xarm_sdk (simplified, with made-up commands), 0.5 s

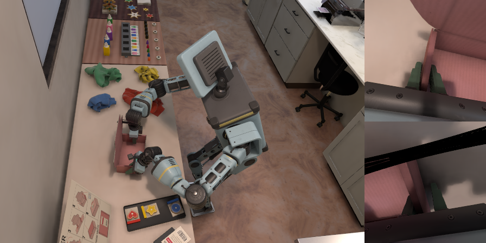R 539 -58 15, -3 0 -100, -22 -97 0, 25. L 599 149 26, 58 -11 -81, -21 -98 -2, 18. Base. Camera 673 953 1382, -25 -61 -75, -97 22 13
right.set_servo_cartesian([538.8, -58.4, 15.3, 179.8, 1.5, -13.0])
right.set_gripper_position(196)
left.set_servo_cartesian([598.6, 148.5, 25.8, -178.3, -36.2, -13.2])
left.set_gripper_position(139)
base.move(0.0, 0.0, 0.0)

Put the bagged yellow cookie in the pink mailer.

right.set_servo_cartesian([542.1, -61.6, 76.4, 184.3, -0.8, 5.3])
right.set_gripper_position(233)
left.set_servo_cartesian([567.7, 190.6, 105.0, -181.7, -32.2, -7.9])
left.set_gripper_position(544)
base.move(0.1, 0.2, 0.0)
